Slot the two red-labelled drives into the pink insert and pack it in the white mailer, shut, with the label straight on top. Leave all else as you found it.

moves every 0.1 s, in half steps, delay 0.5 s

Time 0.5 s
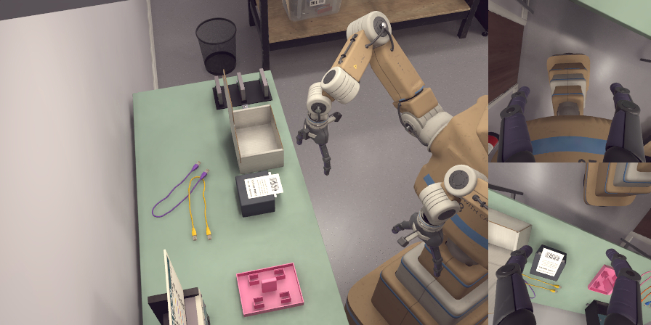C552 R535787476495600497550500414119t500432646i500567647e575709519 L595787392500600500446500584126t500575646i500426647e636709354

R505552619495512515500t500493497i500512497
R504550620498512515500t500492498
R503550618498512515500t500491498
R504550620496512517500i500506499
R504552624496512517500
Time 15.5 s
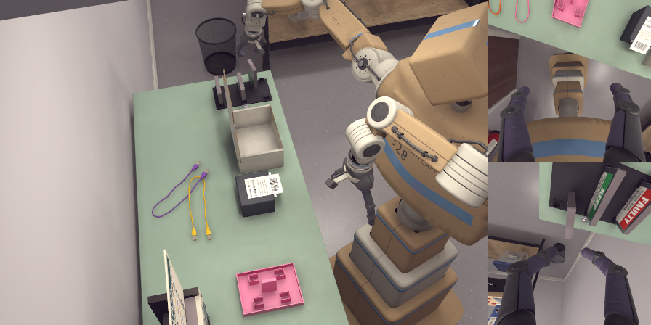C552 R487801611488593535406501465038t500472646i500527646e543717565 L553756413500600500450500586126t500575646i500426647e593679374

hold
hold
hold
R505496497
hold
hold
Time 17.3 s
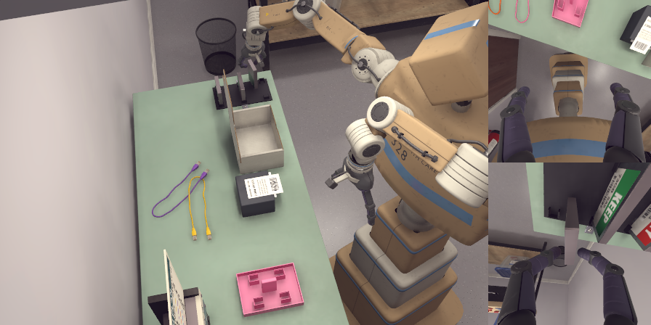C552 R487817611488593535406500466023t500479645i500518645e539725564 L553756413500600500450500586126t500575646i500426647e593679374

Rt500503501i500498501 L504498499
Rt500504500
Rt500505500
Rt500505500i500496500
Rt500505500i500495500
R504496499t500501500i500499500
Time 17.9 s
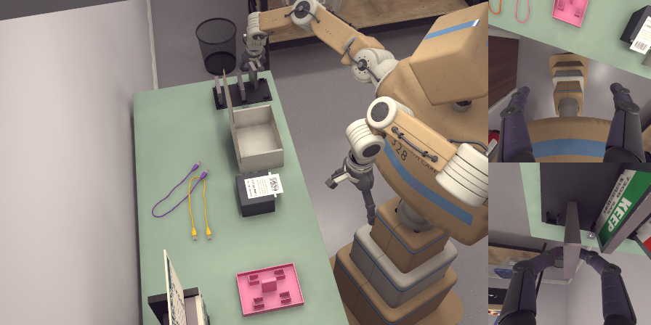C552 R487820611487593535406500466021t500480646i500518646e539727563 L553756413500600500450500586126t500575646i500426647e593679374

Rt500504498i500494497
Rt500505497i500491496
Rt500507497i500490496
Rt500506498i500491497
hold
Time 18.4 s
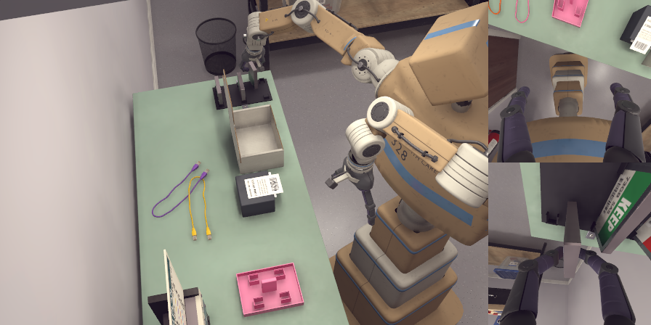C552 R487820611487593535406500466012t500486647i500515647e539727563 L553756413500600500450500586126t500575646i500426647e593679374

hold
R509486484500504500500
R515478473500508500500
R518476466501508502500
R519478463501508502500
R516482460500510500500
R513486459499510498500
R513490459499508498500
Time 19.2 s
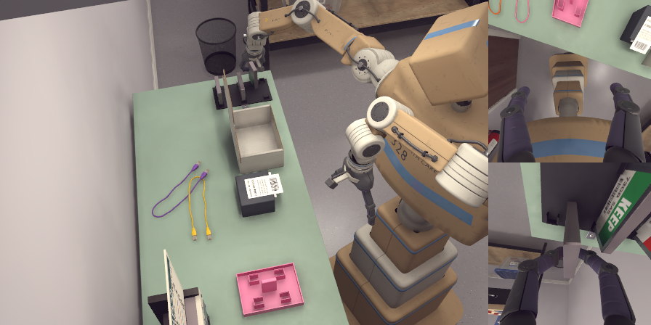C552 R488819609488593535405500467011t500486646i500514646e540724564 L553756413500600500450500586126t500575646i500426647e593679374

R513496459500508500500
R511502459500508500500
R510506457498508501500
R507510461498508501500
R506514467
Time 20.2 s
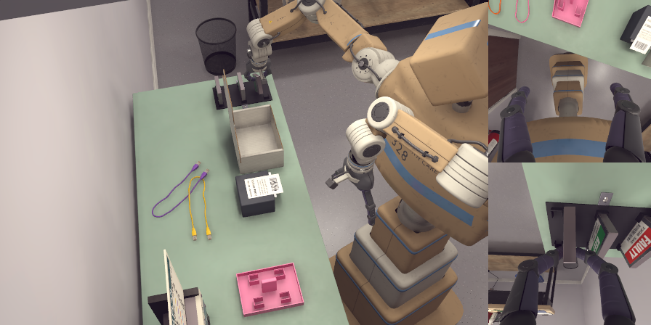C552 R494816589493592537402500482010t500486646i500513646e542720565 L554756413500600500450500586126t500575646i500426647e593679374

R506508484
R505504489
hold
hold
hold
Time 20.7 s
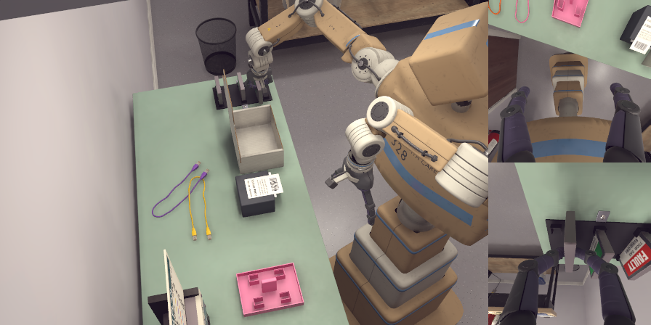C552 R494821584494593537401500483011t500486646i500513646e541722565 L553756413500600500450500586126t500575646i500426647e593679374

R502496499
hold
hold
hold
hold
hold
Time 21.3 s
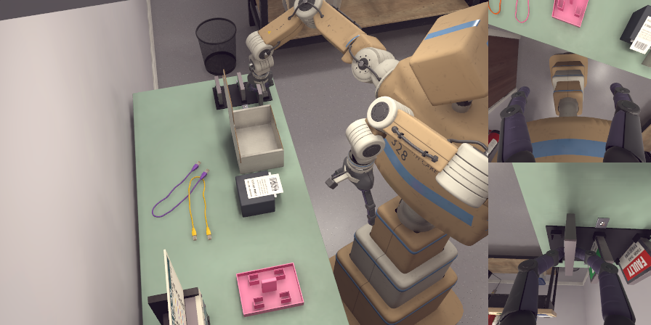C552 R495822582494593537401500483011t500486646i500513646e540723564 L553756413500600500450500586126t500575646i500426647e593679374

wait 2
Rt500504498i500494498
Rt500501500i500498500
Rt500499500i500501500
Rt500497500i500503500
Rt500495500i500506500
Rt500494500i500506500
Rt500496500
Ri500502500
R504492499t500494500i500506500
R504482499t500483500i500518500
R503470498t500472500i500529500
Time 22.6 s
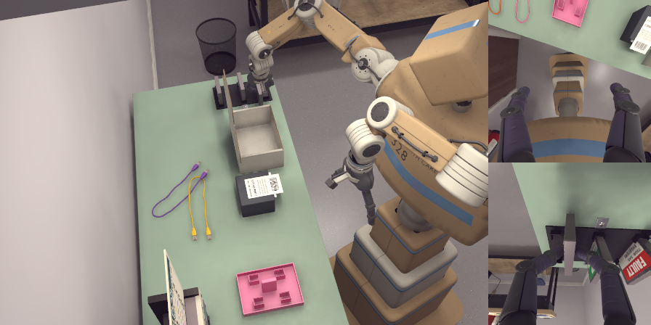C552 R495822582494593537401500483022t500480646i500519647e540723564 L553756413500600500450500586126t500575646i500426647e593679374

R503462498500498500500t500465500i500536500
R502462499501492502500t500472499i500530499
R504472502501482502500t500483499i500519499
R504484502501470502500
R505490504502464503500
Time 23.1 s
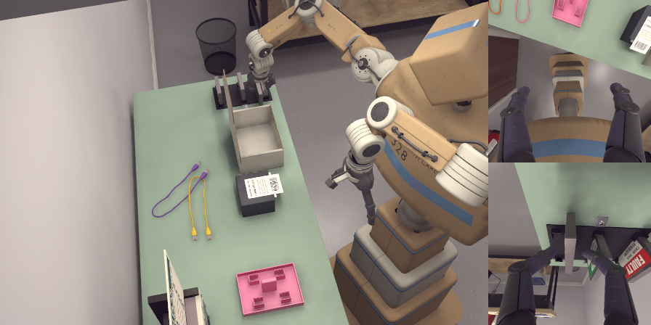C552 R495819582494593537402500483057t500462647i500536647e541721565 L553756413500600500450500586126t500575646i500426647e593679374

R505492504502464503500
R507492503502464503500
R504492502502462503500
R504492502501462504500
R505494504501464504500
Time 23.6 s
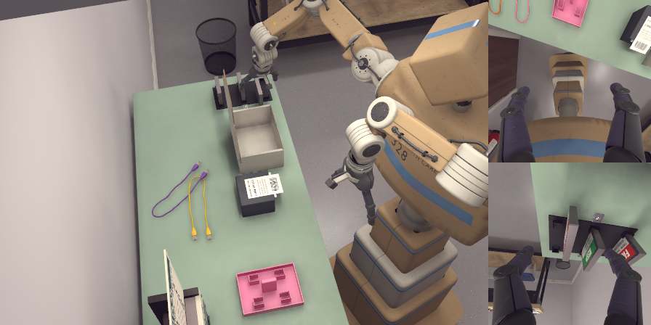C552 R495813582485592536407499464115t500434646i500566647e546714567 L553756413500600500450500586126t500575646i500426647e593679374

R505494504502462503500
R505494504502462503500
R505492504502462503500
R504492502501462504500
R502494503501464504500
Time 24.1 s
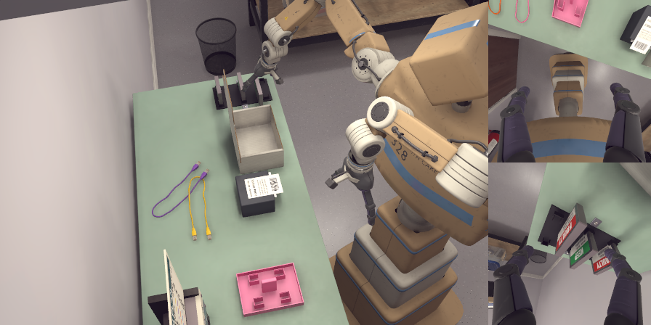C552 R495812583471591530424498435116t500433646i500566647e553707567 L553756413500600500450500586126t500575646i500426647e593679374

R503494505502464503500
R503494505501462502500
R505494504501462502500
R504492502502464503500
R502492503502464503500
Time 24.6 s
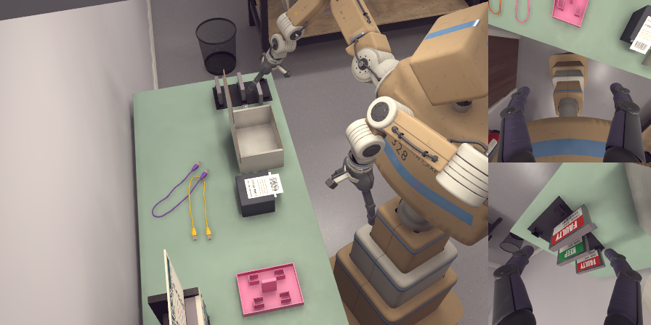C552 R495812584459589520451497413116t500433646i500566647e557703568 L554756413500600500450500586126t500575646i500426647e593679374

R503494505501464504500
R503494505501464504500
R503494505502462503500
R502496503502466503500
R503504501502474503500
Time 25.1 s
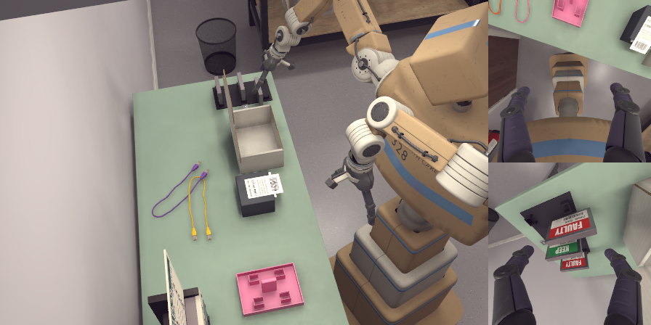C552 R495811585453588506484499401116t500433646i500566647e559702568 L553756413500600500450500586126t500575646i500426647e593679374

R503510501501482502500
R503508501
R502502499500498500500
hold
hold
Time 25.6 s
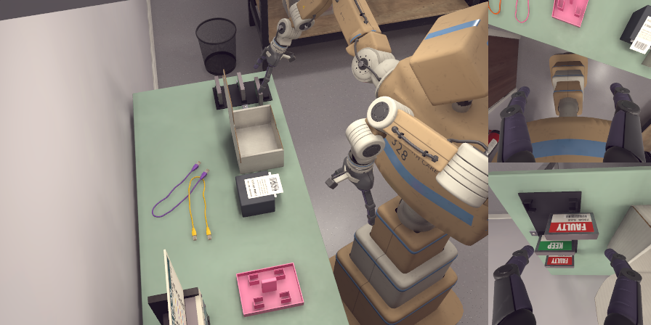C552 R495811586451587492516500401116t500433646i500566647e558705569 L553756413500600500450500586126t500575646i500426647e593679374

R503510498t500501500i500499500
R502524496499502503500t500506501i500492502
R501530494t500501500i500499500
R502528496500502500500t500507501i500490502
R503526498t500498499i500502499
R503524498t500505501i500493501
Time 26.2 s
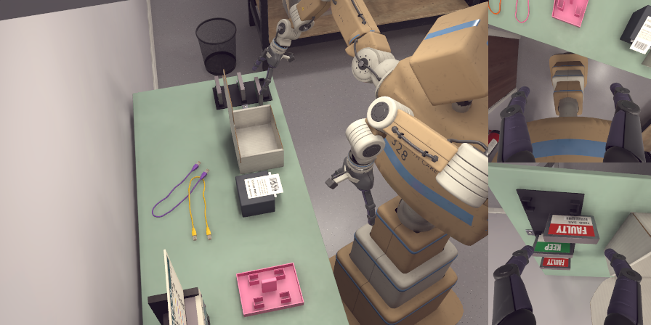C552 R495813586451587491519500402116t500433646i500566647e557707569 L554756413500600500450500586126t500575646i500426647e593679374

R503512498t500497499i500505498
hold
hold
Rt500507500i500496500
Rt500514500i500488500
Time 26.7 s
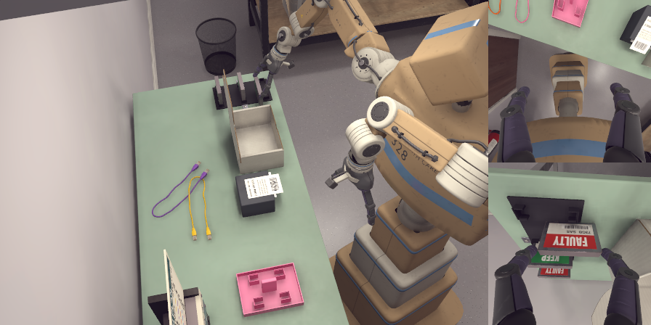C552 R495820585451587491518500402104t500439647i500559648e554712569 L553756413500600500450500586126t500575646i500426647e593679374

Rt500513500i500488500
Rt500502500i500499500
Rt500505501i500486501
Rt500515501i500470500
Rt500524500i500459497
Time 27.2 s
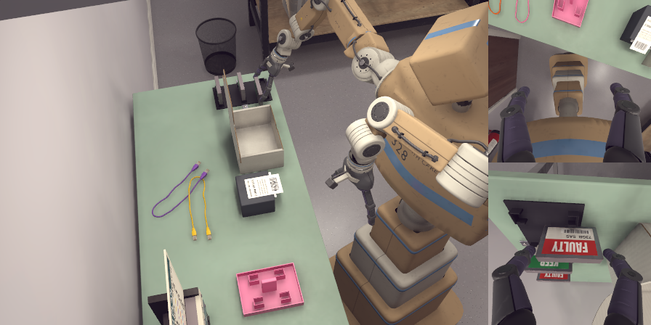C552 R495822585451587491518500402104t500440646i500561647e554714569 L553756413500600500450500586126t500575646i500426647e593679374

Ri500462497
R502498499t500529498i500460495
hold
hold
R503478498
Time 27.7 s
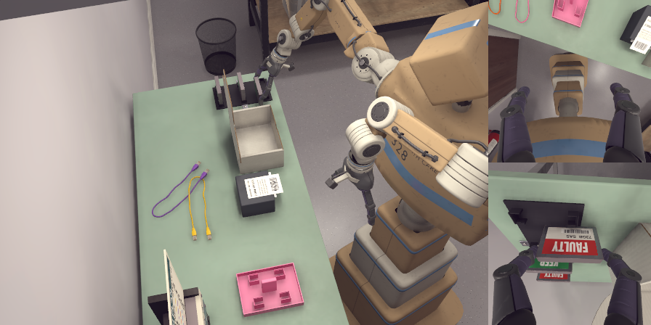C552 R495822585451587491518500402094t500444646i500555647e554714569 L554756413500600500450500586126t500575646i500426647e593679374

R503456498
R503430501
R504410495
R506402474497496499500
R509408446493490497500
R512424414489484495500
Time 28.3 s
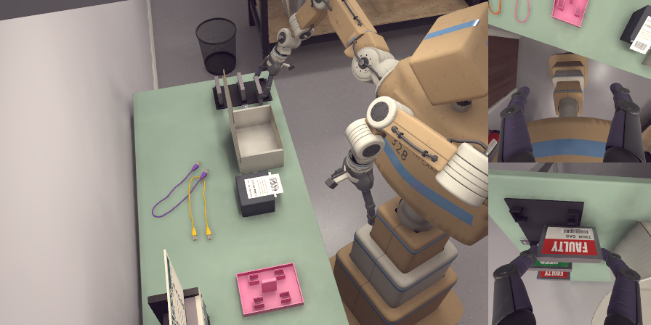C552 R495818585451587491518500402093t500444646i500554647e555710569 L553756413500600500450500586126t500575646i500426647e593679374

R515438391487480492500
R517452379486480493500
R520462373483478492500
R521472374483476492500
R521478372483476492500
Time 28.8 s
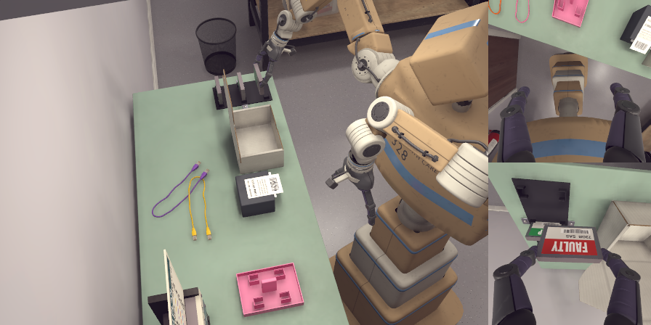C552 R496797575453587485524496403093t500445646i500554647e563692564 L554756413500600500450500586126t500575646i500426647e593679374

R520486370482476495500
R521494374482474495500
R521502372482474498500
R520506373482474498500
R519510371483472500500
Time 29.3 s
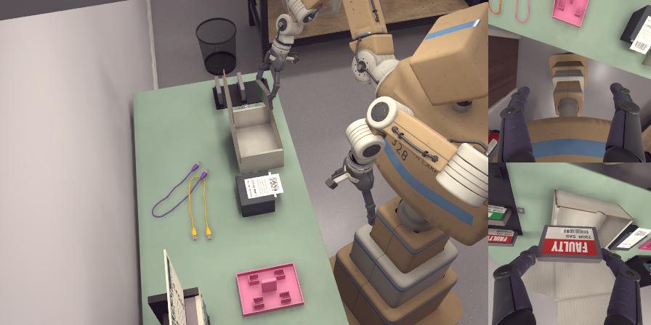C552 R501788541465587465542481411093t500444646i500554647e564683559 L553756413500600500450500586126t500575646i500426647e593679374

R515514369484470501500
R513514373485472503500
R512516368486470505500
R507514372488470508500
R503512372491468511500
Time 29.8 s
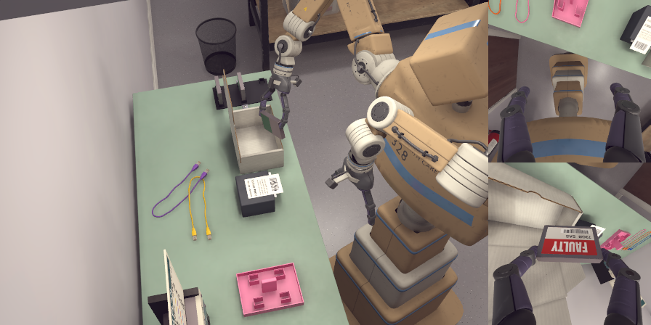C552 R506789506478581446561468427093t500444646i500554647e556689560 L553756413500600500450500586126t500575646i500426647e593679374

R497508381493472512500
R491504387496472512500e444706453
R487498385500470514500e433672408
R487494374502466518500
R485494368505464518500
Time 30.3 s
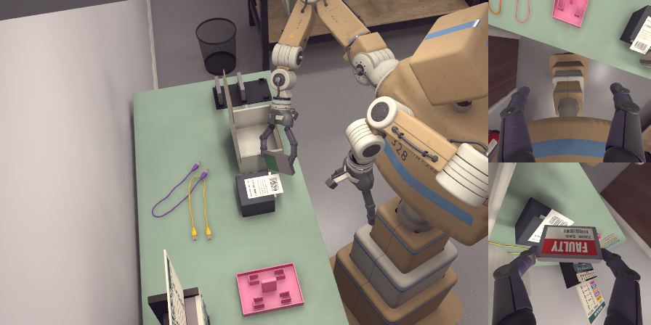C552 R509794475490574434578464448093t500444646i500554647e541707562 L553756413500600500450500586126t500575646i500426647e593679374

R483492364509462520500e419518345
R481490365513462523500e422468347
R477494370516464523500e439444346
R477502373516464520500e461440343
R482512377518466519500e483438337
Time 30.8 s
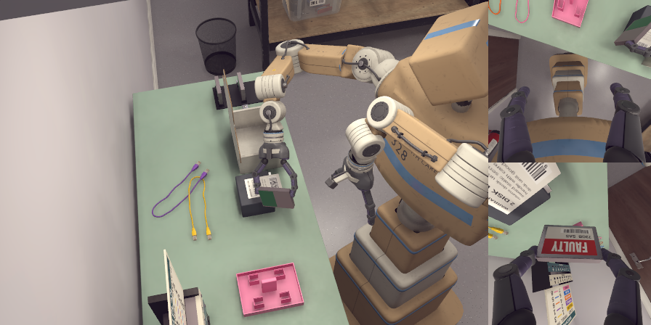C552 R504796440501573432594477477093t500444646i500554647e520755536 L553756413500600500450500586126t500575646i500426647e593679374

R486528401516474516500e504458364
R491548436511484512500
R497558471505494507500
R500554490
R502538499
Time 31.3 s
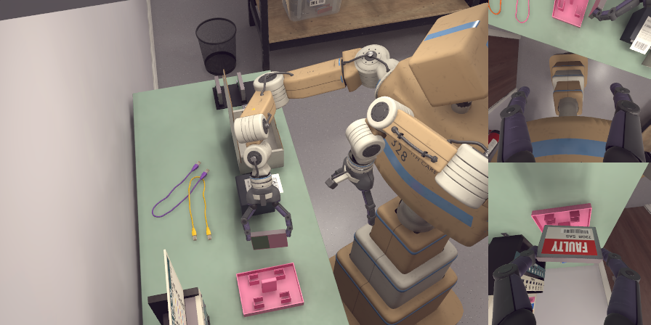C552 R499797405509583446599495510093t500444646i500554647e507743494 L553756413500600500450500586126t500575646i500426647e593679374

hold
R503500501
hold
hold
hold
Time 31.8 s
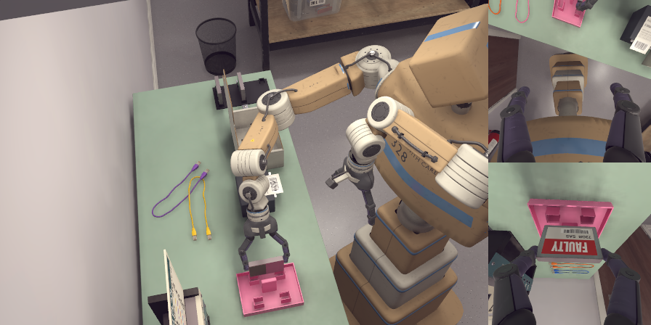C552 R497811397509587451598500518093t500444646i500554647e510744481 L553756413500600500450500587126t500575646i500426647e593679375

hold
R504496502
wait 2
R503498501500498500500
R503508501
R503520501
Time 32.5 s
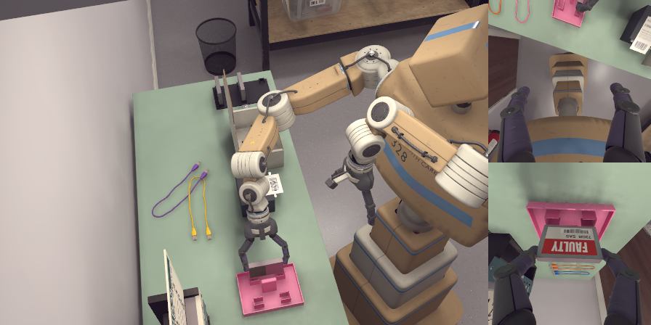C552 R497811397509586451598500517093t500444646i500554647e510745481 L553756413500600500450500586126t500575646i500426647e593679375

R504524502
R504522502
R504520499
R504522499
R504522502
